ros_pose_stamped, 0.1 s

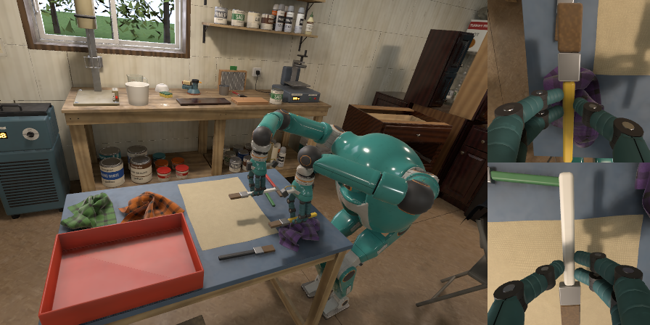R 620 -71 105, 0 0 -100, 3 100 0, 10, tips 0 -13 145, 12 14 146, -12 13 147. L 561 127 113, -1 0 -100, -4 -100 0, 10, tips 0 13 146, 12 -14 146, -12 -13 147. Base. Camera 1099 691 689, -43 -78 -46, -90 43 11
right_pose: {position: {x: 0.6199, y: -0.0709, z: 0.1052}, orientation: {x: 0.014, y: 1.000, z: -0.002, w: 0.001}}
right_gripper: {position: 0.0096}
right_thumb: {thumb_x: 0.0000, thumb_y: -0.0131, thumb_z: 0.1454}
right_index: {index_x: 0.0115, index_y: 0.0138, index_z: 0.1464}
right_middle: {middle_x: -0.0115, middle_y: 0.0132, middle_z: 0.1469}
left_pose: {position: {x: 0.5606, y: 0.1275, z: 0.1133}, orientation: {x: -1.000, y: 0.019, z: 0.005, w: 0.002}}
left_gripper: {position: 0.0097}
left_thumb: {thumb_x: 0.0000, thumb_y: 0.0135, thumb_z: 0.1458}
left_index: {index_x: 0.0115, index_y: -0.0138, index_z: 0.1464}
left_middle: {middle_x: -0.0115, middle_y: -0.0128, middle_z: 0.1468}
base: {forward: 0.0000, left: 0.0000, turn_left: 0.000}

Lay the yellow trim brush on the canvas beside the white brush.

right_pose: {position: {x: 0.6200, y: -0.0706, z: 0.1050}, orientation: {x: 0.014, y: 1.000, z: -0.002, w: 0.000}}
right_gripper: {position: 0.0000}
right_thumb: {thumb_x: 0.0000, thumb_y: -0.0049, thumb_z: 0.1423}
right_index: {index_x: 0.0115, index_y: 0.0073, index_z: 0.1442}
right_middle: {middle_x: -0.0115, middle_y: 0.0054, middle_z: 0.1440}
left_pose: {position: {x: 0.5605, y: 0.1278, z: 0.1130}, orientation: {x: -1.000, y: 0.019, z: 0.005, w: 0.002}}
left_gripper: {position: 0.0000}
left_thumb: {thumb_x: 0.0000, thumb_y: 0.0054, thumb_z: 0.1429}
left_index: {index_x: 0.0115, index_y: -0.0071, index_z: 0.1437}
left_middle: {middle_x: -0.0115, middle_y: -0.0053, middle_z: 0.1439}
base: {forward: 0.0151, left: -0.0320, turn_left: 0.000}
